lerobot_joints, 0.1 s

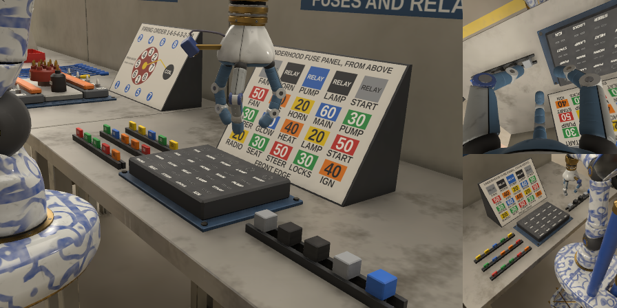R joints 27 7 -7 102 1 72 -74, 389 -214 1068, -1 0 -100, 77 64 0, 55, tips 0 -38 146, 30 17 146, -30 17 146. Torso joints 496. Base. Camera -113 -846 1258, 58 76 -29, 80 -60 3
{"j1.pos": 26.6, "j2.pos": 6.6, "j3.pos": -7.0, "j4.pos": 101.6, "j5.pos": 0.7, "j6.pos": 72.0, "j7.pos": -73.6, "grip.pos": 39, "thumb_x.pos": 0.0, "thumb_y.pos": -37.9, "thumb_z.pos": 146.4, "index_x.pos": 29.8, "index_y.pos": 16.8, "index_z.pos": 146.5, "middle_x.pos": -29.9, "middle_y.pos": 16.8, "middle_z.pos": 146.5, "t1.pos": 495.5, "forward.pos": 0.0, "left.pos": 0.0, "turn_left.pos": 0.0}

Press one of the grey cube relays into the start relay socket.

{"j1.pos": 27.3, "j2.pos": 9.5, "j3.pos": -8.1, "j4.pos": 101.4, "j5.pos": 1.3, "j6.pos": 69.5, "j7.pos": -69.1, "grip.pos": 24, "thumb_x.pos": 0.0, "thumb_y.pos": -28.9, "thumb_z.pos": 144.4, "index_x.pos": 13.8, "index_y.pos": 7.8, "index_z.pos": 141.5, "middle_x.pos": -13.9, "middle_y.pos": 7.8, "middle_z.pos": 141.5, "t1.pos": 495.5, "forward.pos": 0.0, "left.pos": 0.0, "turn_left.pos": 0.0}
